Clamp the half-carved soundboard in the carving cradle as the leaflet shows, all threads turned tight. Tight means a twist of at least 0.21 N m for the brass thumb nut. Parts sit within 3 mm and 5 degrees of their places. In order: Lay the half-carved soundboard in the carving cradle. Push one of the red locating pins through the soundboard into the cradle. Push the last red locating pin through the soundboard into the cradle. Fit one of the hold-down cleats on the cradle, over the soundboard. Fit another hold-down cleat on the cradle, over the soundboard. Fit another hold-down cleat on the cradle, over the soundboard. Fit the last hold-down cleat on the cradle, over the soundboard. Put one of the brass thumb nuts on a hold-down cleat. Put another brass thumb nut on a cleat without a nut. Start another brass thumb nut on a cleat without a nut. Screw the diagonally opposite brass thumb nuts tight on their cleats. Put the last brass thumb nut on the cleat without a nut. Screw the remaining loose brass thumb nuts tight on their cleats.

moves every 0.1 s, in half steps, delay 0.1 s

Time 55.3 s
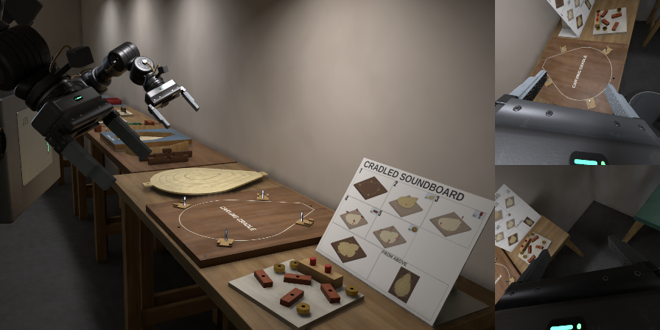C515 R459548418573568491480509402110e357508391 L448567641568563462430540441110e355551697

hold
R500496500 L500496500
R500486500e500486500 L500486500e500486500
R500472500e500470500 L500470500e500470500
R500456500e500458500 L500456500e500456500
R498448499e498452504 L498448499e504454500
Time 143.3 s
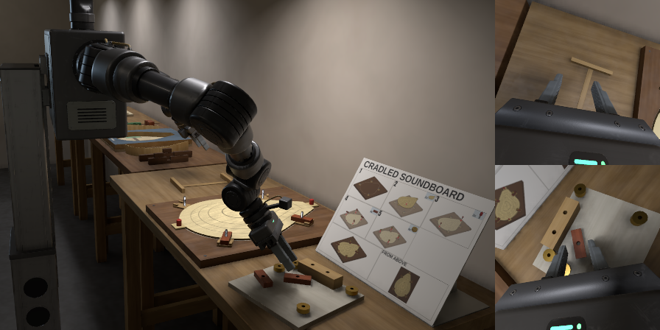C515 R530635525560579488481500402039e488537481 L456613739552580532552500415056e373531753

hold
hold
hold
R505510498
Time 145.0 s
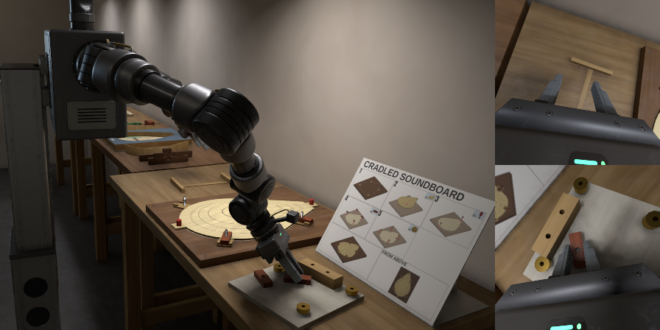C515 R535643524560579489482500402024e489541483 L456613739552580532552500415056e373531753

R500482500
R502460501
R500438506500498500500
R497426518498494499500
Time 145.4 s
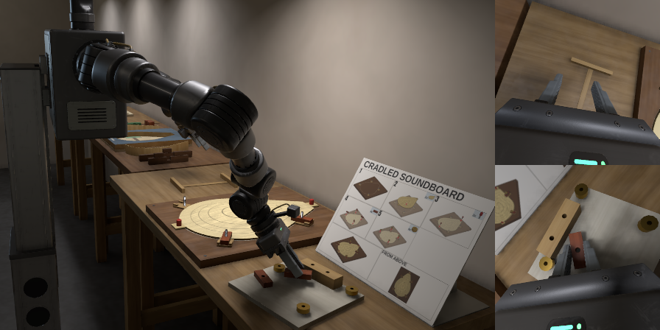C515 R535638525560579489482500402023e489539482 L456613739552580532552500415056e373531753

R495432550497484501500e515468511
R493448581495472502500e531476534
R490470604494466504500e543488552
R488490609494462504500e542498556
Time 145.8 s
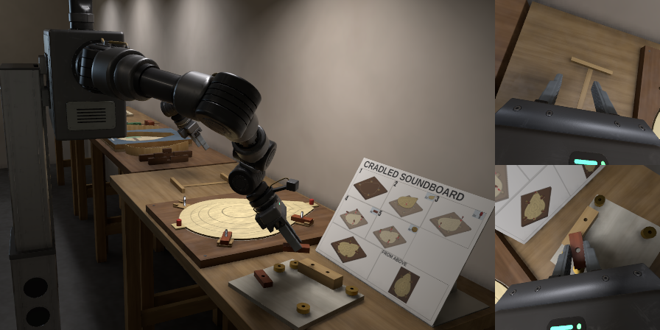C515 R534626536561579496496498400023e491533483 L456612739552580532552500415056e373532753

R487498611496462505500
R485500611497460503500
R485498606498460506500
R485500606500460506500
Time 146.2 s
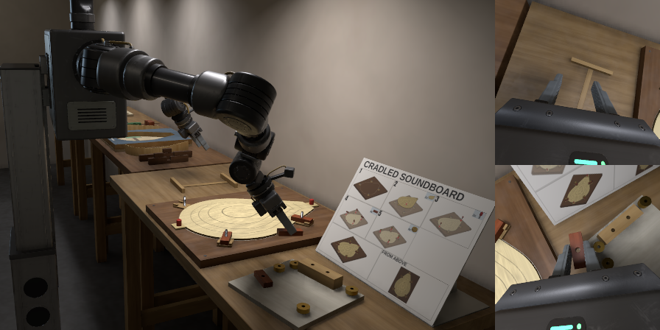C515 R531625558558581509522495403023e498533495 L456613739552580532552500415056e373532753

R485498604501462507500
R484500603501462507500e522500552
R484498603503460508500e519496553
R484498602503460508500
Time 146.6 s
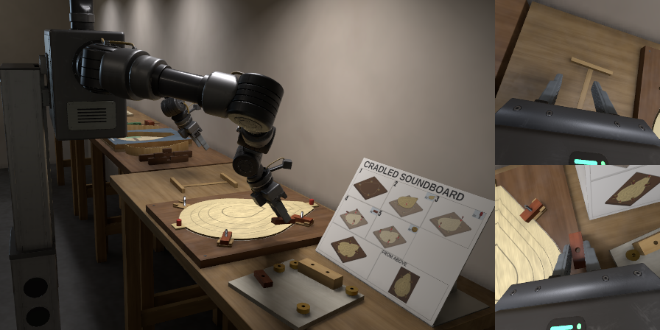C515 R528625582548584526551497414023e504534509 L456613739552580532552500415056e373532753

R485498600504462506500
R485496600507462505500
R482498601507460503500
R482498601508460501500e511508548
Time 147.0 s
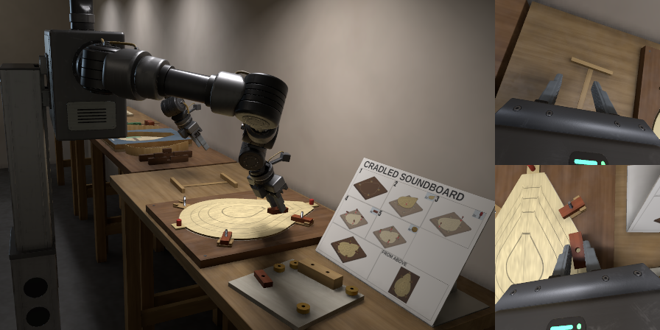C515 R525625599538585538570501428023e507535516 L456613739552580532552500415056e373532753

R482498601509462499500e510506556
R484496603509462499500
R483496605507460499500
R483496605506460496500
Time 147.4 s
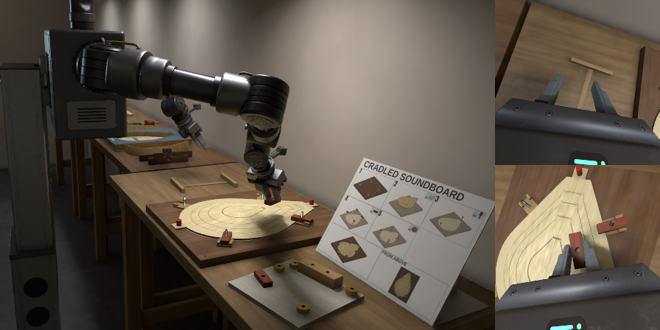C515 R522624620525582551586505450023e509536527 L456613739552580532552500415056e373531753

R483496605506462496500
R483498605504462495500
R484498603502462494500
R483500599502464494500e493498592
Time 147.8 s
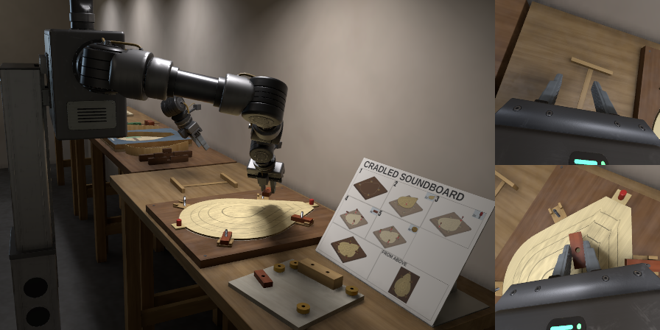C515 R519624641512580559597503475023e509538543 L456613739552580532552500415056e373531753

R486506583502470494500
R489514565502476496500
R493520538501486498500
R498522516501494498500
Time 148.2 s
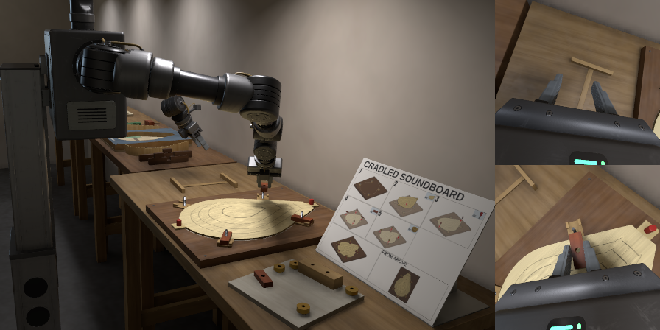C515 R516626657503579561600500495023e507539559 L456613740552580531552500415056e373532753

R499516502
hold
hold
hold
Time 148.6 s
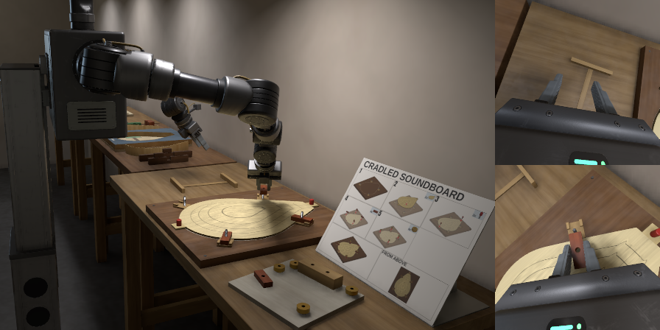C515 R516629658503579561600500496023e506542562 L456613739552580532552500415056e373532753

hold
R501500509
R499500517
R499500530
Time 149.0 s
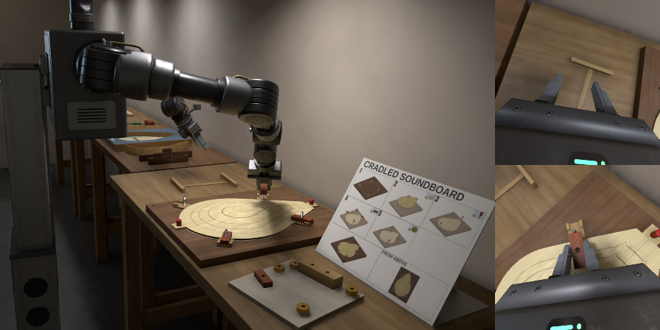C515 R516629659503579561600500496023e506542562 L456613739552580532552500415056e373532753

R499500539
R500502543
R499502539
R499500528
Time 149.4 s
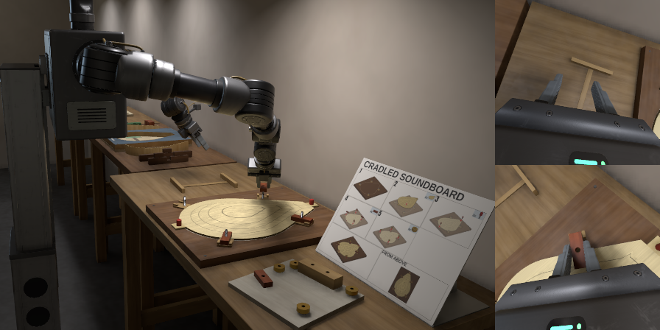C515 R516629667502579561600500496023e504543569 L456613739552580532552500415056e373532753

R500500515
R500504506
R499508502
R500512500
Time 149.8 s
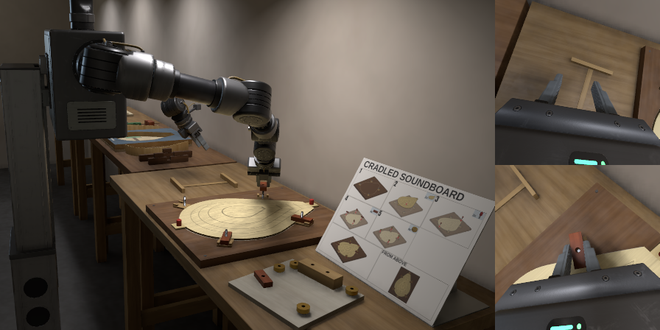C515 R516629670503579561600500496023e502544573 L456613739552580532552500415056e373532753

R500514500
R500518500
R501522498
R501528498
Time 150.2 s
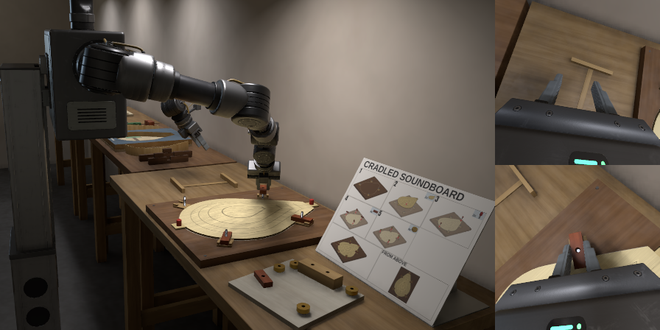C515 R516633670503579561600500496023e501546574 L456613739552580531552500415056e373532753

R500528500
R500522500
R498518499
R498512499
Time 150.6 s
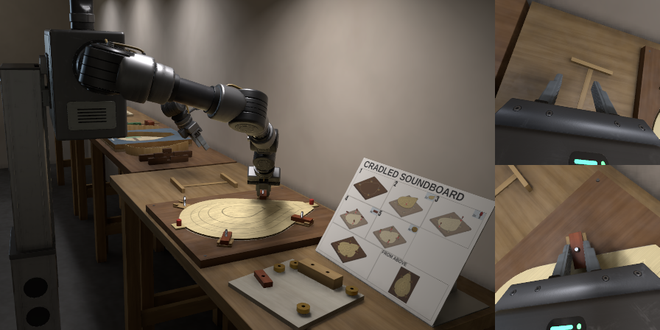C515 R516638670503579561600500496023e500549575 L456613739552580532552500415056e373532753

R500506500
hold
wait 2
R501504498500500500540
R501504498500500500540
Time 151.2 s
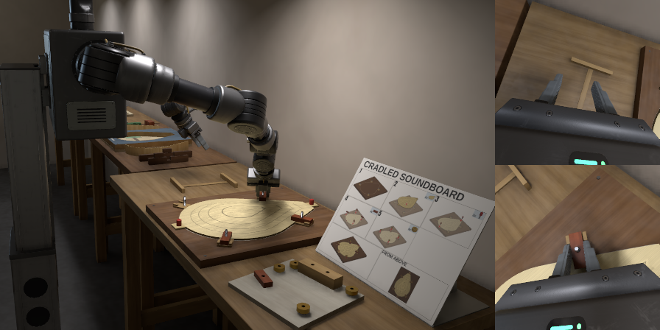C515 R516639670502579561600500496023e499550576 L456613739552580532552500415056e373532753

R501504498500500500540
R502500501500500500540
R500498500500500500536
R500498500
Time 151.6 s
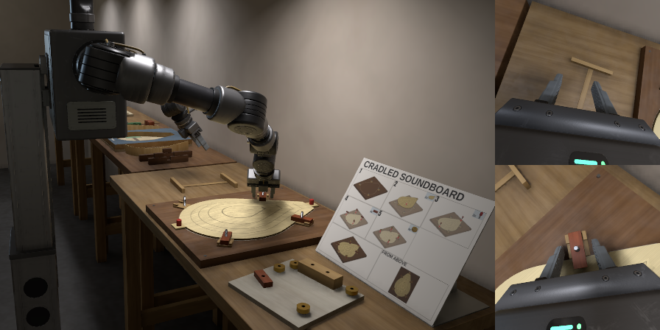C515 R516639670502579561600500496060e499551576 L456613739552580531552500415056e373532753

hold
hold
R500486500
R499462497
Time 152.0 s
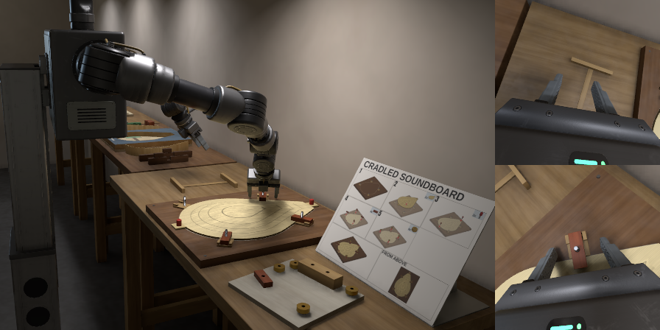C515 R516639670502579561600500496082e499551576 L456613739552580532552500415056e373532753

R500442478500504500500
R497438449499512502500
R498448419498518504500
R497474395498522504500
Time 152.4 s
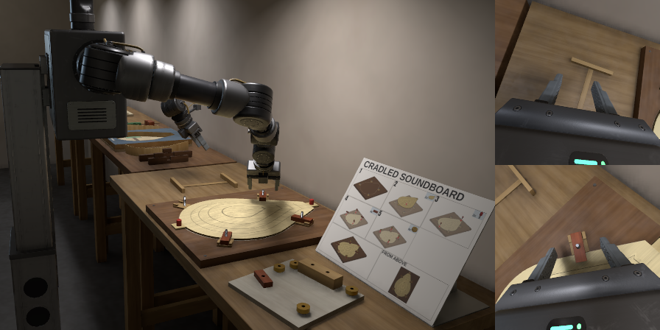C515 R516630666505579561600500493082e504544569 L456613740552580531552500415056e373532753

R496492382498526504500e523484395
R495500379498526504500
R495500379498526504500
R495504379497528503500
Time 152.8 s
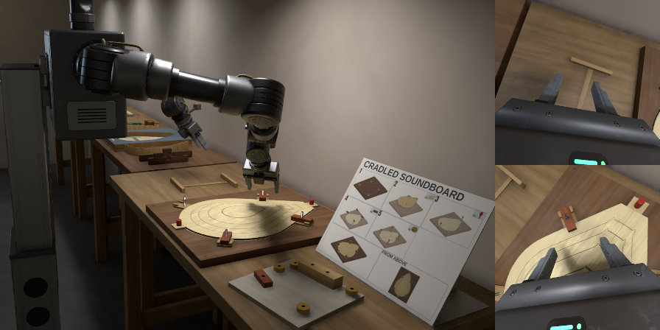C515 R515626644513580559597502476082e509540548 L456613739552580531552500415056e373532753

R495502379497528503500
R496502377497528501500
R496502377497528501500e486492397
R495500379497528501500e481488404
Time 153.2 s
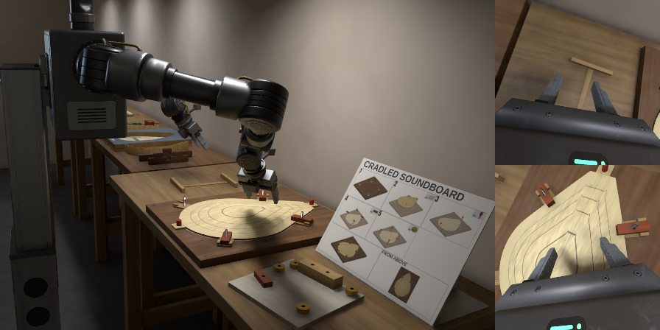C515 R514626619523581554590503457082e508539526 L456613739552580531552500415056e373532753

R496500377497528501500
R495500379497528501500
R496502377497528501500
R496500377496528498500
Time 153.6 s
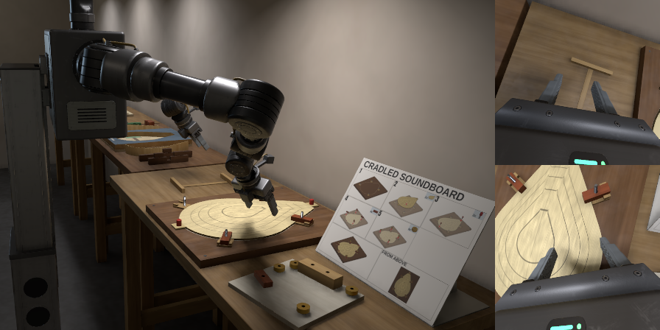C515 R513626594532582547580503440082e503538506 L456613739552580531552500415056e373531753

R495502375496528500500
R494500377497528501500e443486407
R496500377497528501500
R495500379498528499500
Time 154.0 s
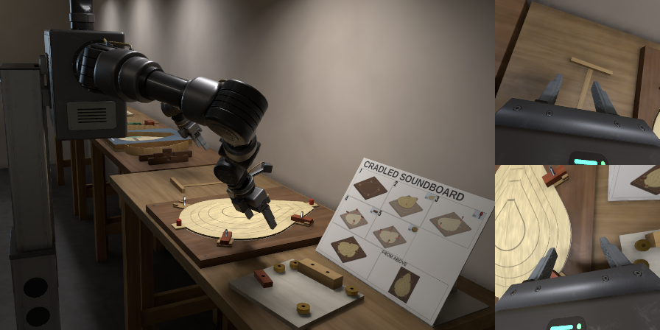C515 R512626570541583538567501426082e492536486 L456613739552580531552500415056e373532753

R495500379498528499500
R494502377497528501500
R494502377497528501500
R495506381499528502500
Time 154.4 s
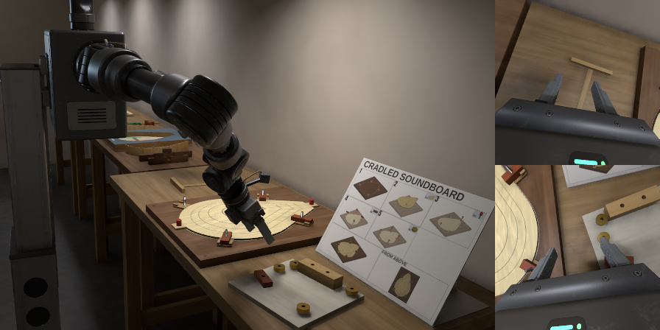C515 R511626545547584529551500414082e477534469 L456613739552580531552500415056e373532753

R496518399500524500500
R496536425498518499500
R498544456498510499500
R501540483
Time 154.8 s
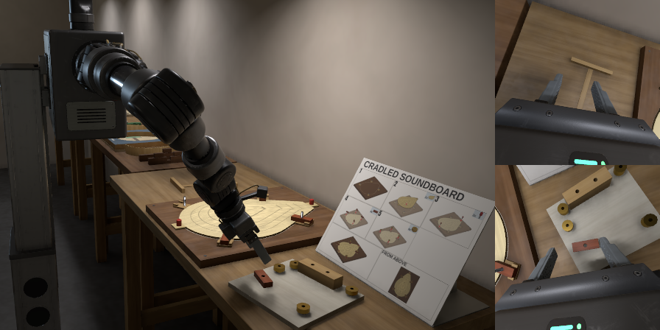C515 R510630525551584520537500407082e465531460 L456612739552580532552500415056e373532753

R502526496
R499512502
hold
hold
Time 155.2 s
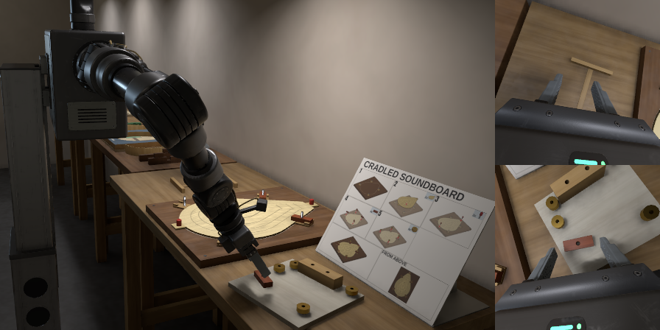C515 R510636523551584519535500406082e466533461 L456613739552580532552500415056e373532753

hold
hold
hold
hold
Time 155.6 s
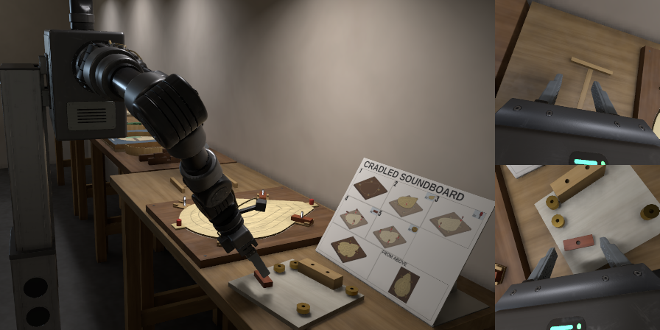C515 R510636523551584519535500406082e466533461 L456613739552580532552500415056e373532753

R504510500
R510520502
R516528504
R519530508502500501500
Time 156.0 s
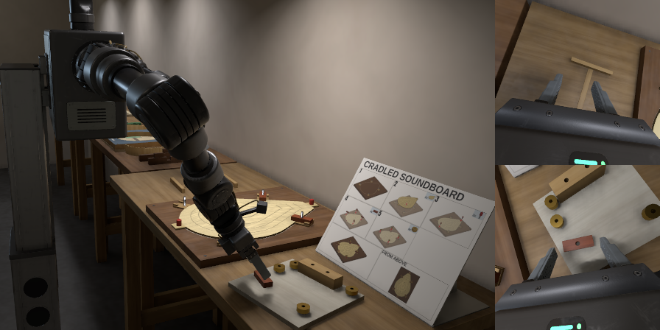C515 R511638523551584519535500406082e468534462 L456613739552580532552500415056e373532753

R515528506
R509520504
R504510502
R502504501
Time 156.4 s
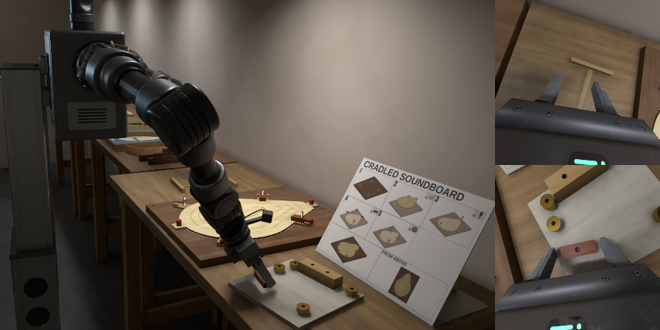C515 R514643524551584520535501406082e471537465 L456613739552580532552500415056e373532753

hold
hold
hold
R500498500500500500460
R500498500500500500460
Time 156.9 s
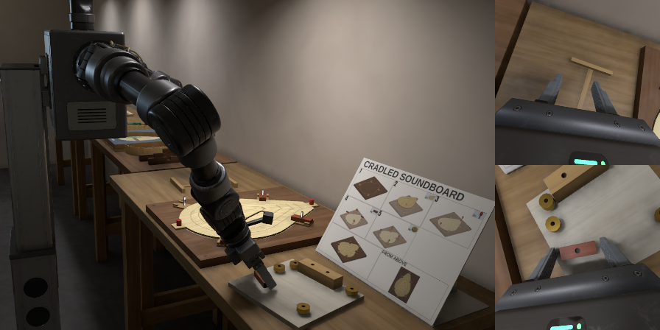C515 R514644524551584520535501406082e472538465 L456613739552580532552500415056e373532753

R500500500500500500460
R500500500500500500460
R500500500500500500460
R500500500500500500490
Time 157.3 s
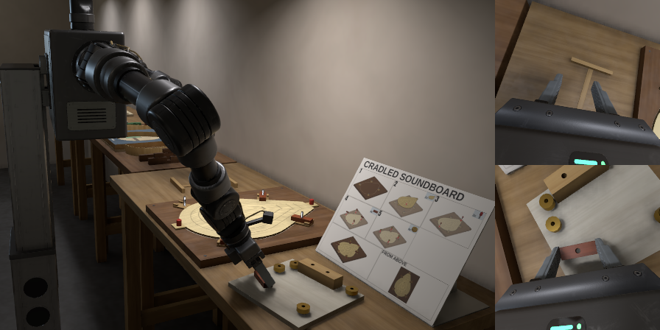C515 R514643524551584520535501406065e472538465 L456613739552580532552500415056e373532753

R498490499500500500490
R498470499500500500490
R500446504
R502426512
R501424535498494499500
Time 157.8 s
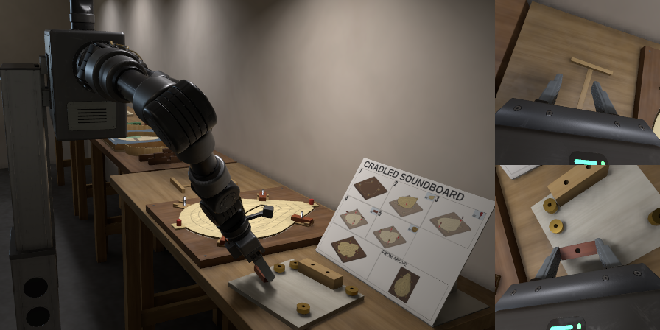C515 R514638524551584520535501406065e469535463 L456613739552580532552500415056e373532753

R502436570498486499500
R502460600499482502500
R502482617499480502500e579512565
R497496624500480500500e588516581
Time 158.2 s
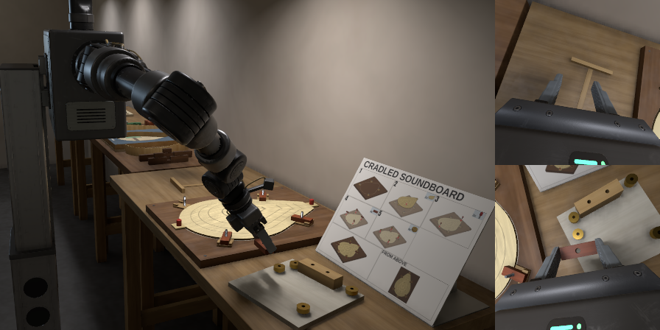C515 R514625536550584523542500409065e472533465 L456612739552580532552500415056e373532753

R489500623500480500500
R478500618500482500500
R469496617500482500500
R463498617500482500500e572514614
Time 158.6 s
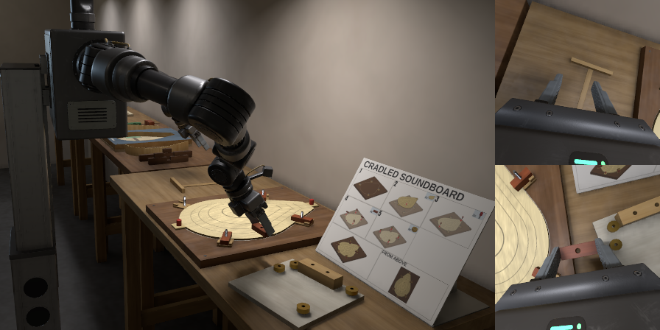C515 R512625560546584529554500416065e489536482 L456613739552580532552500415056e373531753

R459498617500482500500e570508626
R454500613500484500500
R446498610500484500500
R440498605499484502500
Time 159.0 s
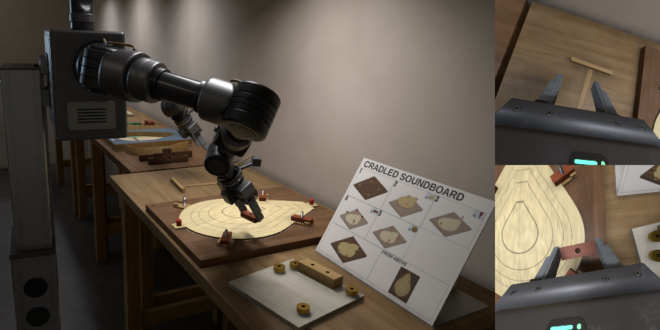C515 R504625584542584534563500423065e503539506 L456613739552580532552500415056e373532753

R433498600499484502500e531498655
R428498596500484500500e518496663
R422498591500484500500e504496666
R414500588500482500500e489496669
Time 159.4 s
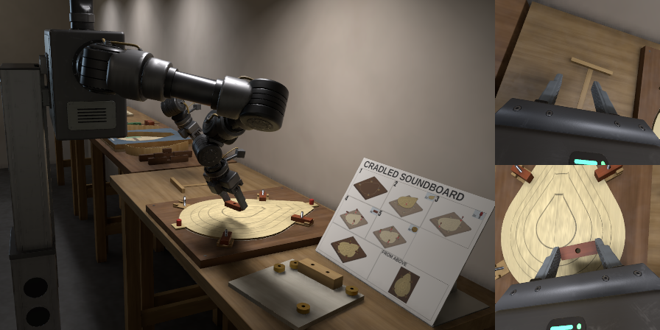C515 R491624604538584539572500430065e509539536 L456613739552580532552500415056e373531753

R411498585500482500500
R407498579500482500500
R403498573500482500500
R400498565500482500500e433482654
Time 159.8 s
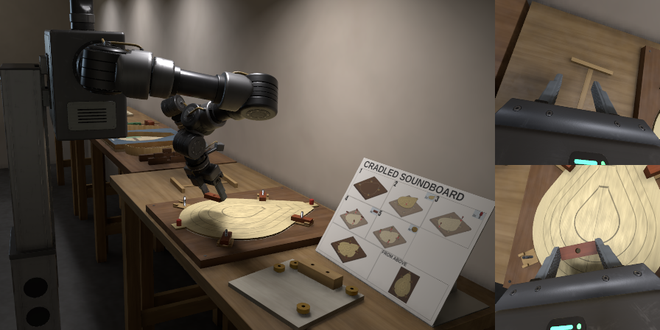C515 R474624621532584544580500440065e505538569 L456613739552580532552500415056e373532753

R399500558500480500500e423472646
R409504549498482499500
R421512539498484499500
R444518525500490500500
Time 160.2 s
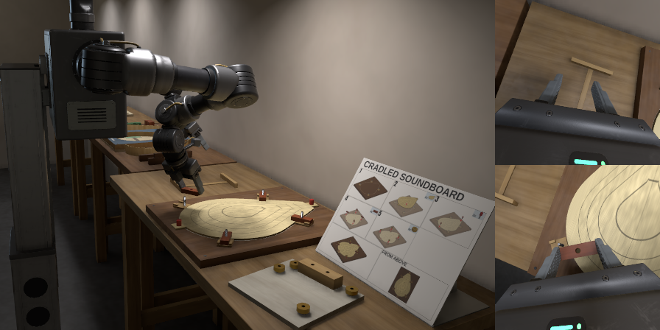C515 R453625635526584547588500452065e488536601 L456613739552580531552500415056e373532753

R471524512502494501500
R490520503
hold
hold
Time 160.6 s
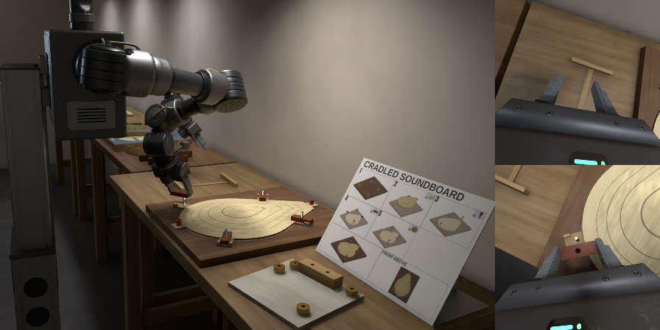C515 R447628637524584549590500455065e485540603 L456613739552580531552500415056e373532753

hold
hold
R500502500
hold
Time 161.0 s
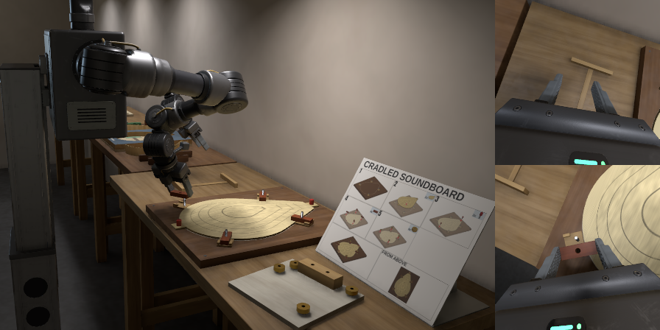C515 R447629637524584549590500455065e485541602 L456613739552580531552500415056e373532753

hold
hold
R501498507
R507498516
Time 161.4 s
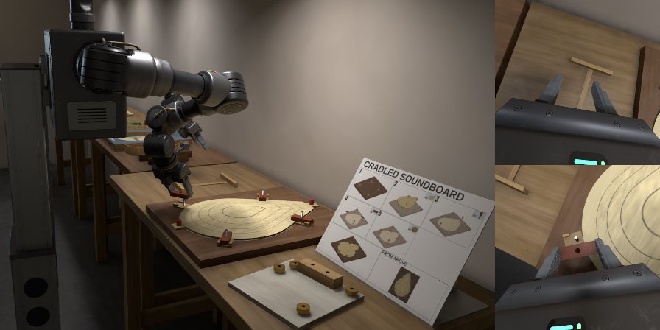C515 R447629637524584549590500455065e486541602 L456613739552580532552500415056e373532753

R512500524
R513500527500498500500
R511500522
R507500514
